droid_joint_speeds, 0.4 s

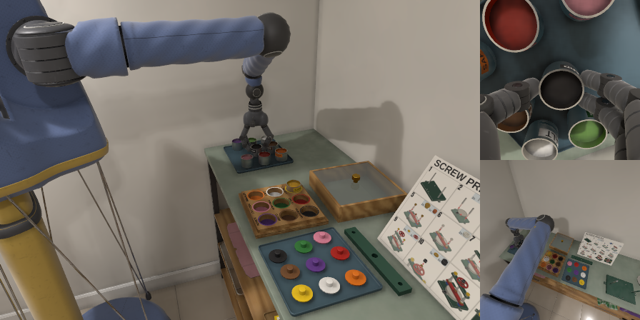R joints 90 21 -116 84 -64 2 29, 826 -82 49, 0 0 -100, -57 82 0, 46, tips 0 -35 176, 15 33 178, -15 34 178. Torso joints 855. Camera -100 -1161 749, 53 70 -47, 77 -63 -6

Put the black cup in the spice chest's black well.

[0.13, 0.03, 0.02, 0.10, -0.07, 0.07, 0.05, 0.80, 0.000, 0.000, 0.000, 0.000, -0.002, -0.003, 0.000, -0.005, -0.003, 0.000]
